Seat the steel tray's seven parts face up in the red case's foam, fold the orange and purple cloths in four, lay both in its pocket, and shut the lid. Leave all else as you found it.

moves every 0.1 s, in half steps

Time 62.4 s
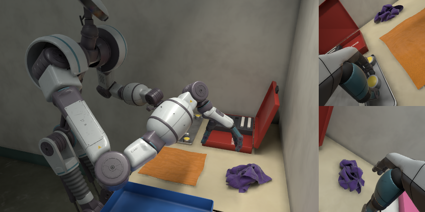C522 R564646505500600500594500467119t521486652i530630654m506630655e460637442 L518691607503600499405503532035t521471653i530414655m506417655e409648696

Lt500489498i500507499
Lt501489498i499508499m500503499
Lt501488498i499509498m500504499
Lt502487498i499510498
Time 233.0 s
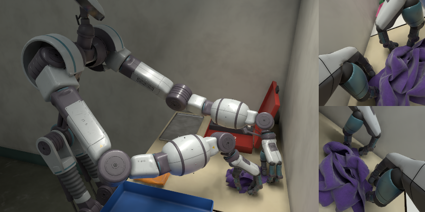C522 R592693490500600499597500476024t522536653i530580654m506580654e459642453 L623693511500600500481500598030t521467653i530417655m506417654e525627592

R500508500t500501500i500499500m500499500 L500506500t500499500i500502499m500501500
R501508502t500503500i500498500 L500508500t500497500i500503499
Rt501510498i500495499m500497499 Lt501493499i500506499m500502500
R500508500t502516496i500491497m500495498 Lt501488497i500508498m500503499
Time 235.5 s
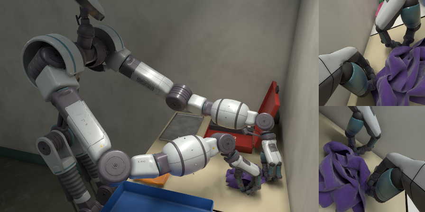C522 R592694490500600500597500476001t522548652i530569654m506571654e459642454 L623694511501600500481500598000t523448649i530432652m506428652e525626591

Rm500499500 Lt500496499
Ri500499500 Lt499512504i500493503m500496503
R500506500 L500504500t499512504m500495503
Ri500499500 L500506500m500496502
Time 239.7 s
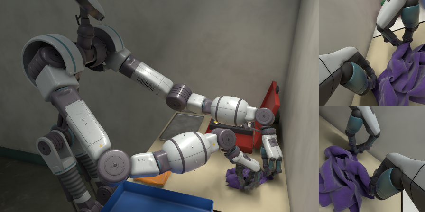C522 R592687490500600500598500478000t521549654i530563655m506562654e459641452 L623687513500600501479499598000t521446650i530433653m506434652e525627595

R497480499 L496480508500496500500t500504503i500501501m500500502
R499492498 Lm500501502
L500502500t500499501m500503501
Lm500499500
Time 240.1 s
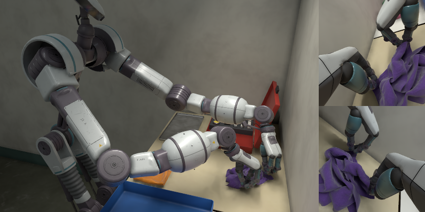C522 R591686490500600500598500479000t520550654i530563655m506562654e459640451 L622686514500600501477499597000t521450653i530433654m506435654e524629597

R500500500 Lt501493498i499504499m500501499
L500500500500502500500t501497498i499501499m500498499
L500500500500504500500t500509500i500491500m500489501
L499500498500506500500t500521501i500482501m500484501
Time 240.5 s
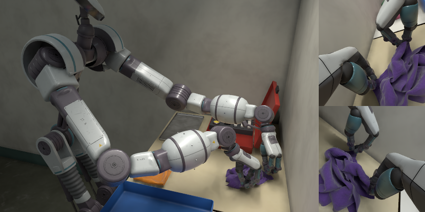C522 R591685490500600500598500479000t520550654i530563655m506562654e459640451 L623685514500600501479499598003t521452652i530430654m506428654e525628597

L497502499500510500500t500522501i500481501m500483501
L497504499500514500500m500488500
L498504501500518500500
L497504499498518501500
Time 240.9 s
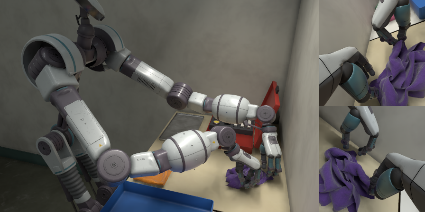C522 R591685490500600500598500479000t520550654i530563655m506562654e459640451 L622686514500600500489500599037t521471653i530413655m506413654e526626595

L497502499498518501500
L497502499500516500500
L497502499500516500500
L497502499500512500500
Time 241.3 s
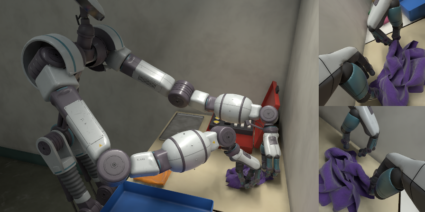C522 R591685490500600500598500479000t520550654i530563655m506562654e459640451 L622686513500600499501501600038t521472653i530413655m506413654e528622591

L500502500501508502500
hold
L500500500500502500500
hold
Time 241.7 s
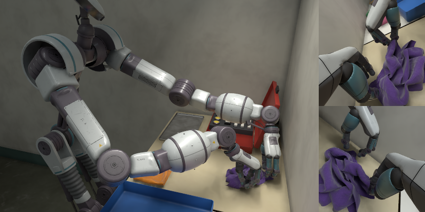C522 R591685490500600500598500479000t520550654i530563655m506562654e459640451 L622686513500600500504500600038t521472653i530413655m506413654e529619589

hold
hold
hold
hold
L500504500
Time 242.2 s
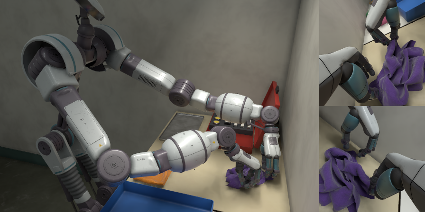C522 R591685490500600500598500479000t520550654i530563655m506562654e459640451 L622686513500600500504500600038t521472653i530413655m506413654e529619590

L500508500
L500514500
L499520503502500499500
L499524503
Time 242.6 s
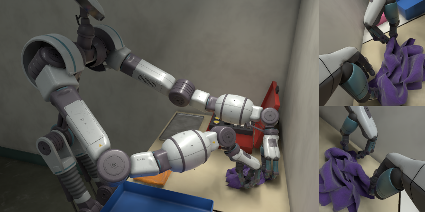C522 R591685490500600500598500479000t520550654i530563655m506562654e459640451 L622689514500600500504500600038t521472653i530413655m506413654e529619589

L499522503
L501516502
L501512502
hold
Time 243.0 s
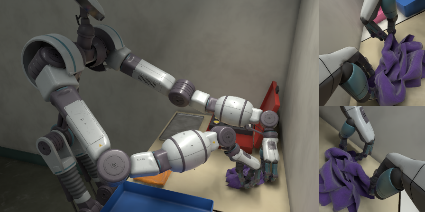C522 R591685490500600500598500479000t520550654i530563655m506562654e459640451 L622693514500600500504500600038t521472653i530413655m506413654e528619588

hold
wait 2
L500502500
L500504500
L500506500
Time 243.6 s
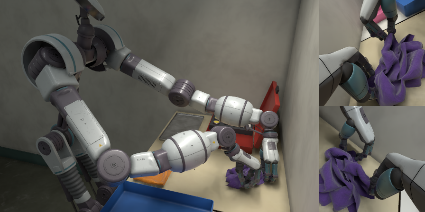C522 R591686490500600500598500479000t520550654i530563655m506562654e459640451 L622693514500600500504500600038t521472653i530413655m506413654e528619587

L500508500
L500508500
L500508500
Lt500498500i500501500m500501500
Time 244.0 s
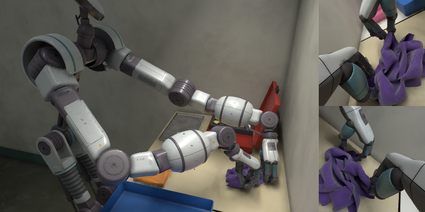C522 R591685490500600500598500479000t520550654i530563655m506562654e459640451 L622694514500600500504500600038t521472653i530414655m506413654e528618587

hold
Lt500496500i500502500m500503500
L500510500t501493499i500505499m500502500
Lt501486497i500509498m500504499
L500508500t501483496i500511497m500505498
